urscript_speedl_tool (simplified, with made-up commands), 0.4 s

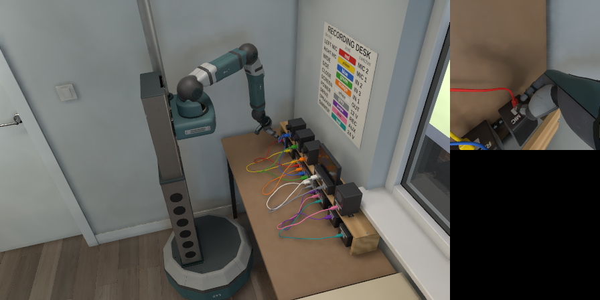R 208 1159 1618, 70 68 -21, -20 46 86, 4, tips 17 35 124, 15 62 125, 6 45 63. Base. Camera 1219, -5 60 80, 100 9 0

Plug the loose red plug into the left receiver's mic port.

speedl(in_tool([-0.008, 0.006, -0.042, -0.03, -0.03, -0.04]), a=5)
rq_move(237)
set_thumb([-0.002, -0.006, 0.002])
set_index([0.000, 0.002, 0.000])
set_middle([0.000, -0.004, 0.020])
set_base([0.000, 0.000, 0.000])
